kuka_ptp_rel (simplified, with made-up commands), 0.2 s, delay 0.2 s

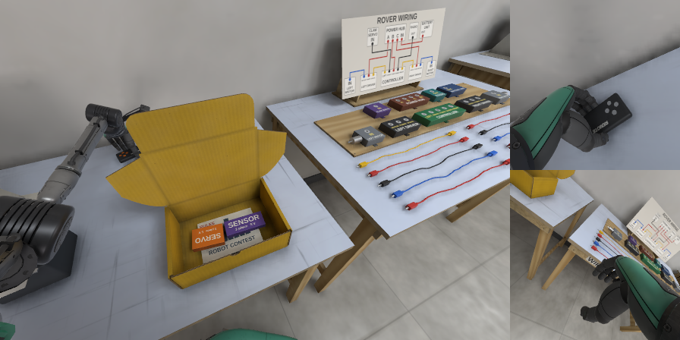R joints -28 37 70 123 93 -92 -41, 290 -473 908, 7 4 -100, 87 49 9, 64, tips 15 7 124, 21 86 125, 4 86 125, -13 86 122, -27 88 109. L joints 59 39 -17 50 16 -67 37, 652 557 795, 0 1 -100, -68 -73 0, 49, tips 16 -14 124, 21 -78 125, 4 -78 125, -12 -78 122, -27 -74 109. Torso joints 194. Base. Head 8 35. Camera 167 12 1242, 69 11 -71, 14 -99 -3

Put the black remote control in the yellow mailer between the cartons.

R: PTP_REL {A1 -0.02, A2 -0.09, A3 0.08, A4 -0.05, A5 0.05, A6 -0.05, A7 -0.13}
R: GRIP(64.1)
L: PTP_REL {A1 0.48, A2 0.74, A3 0.38, A4 1.95, A5 0.35, A6 -2.26, A7 -0.42}
L: GRIP(34.9)
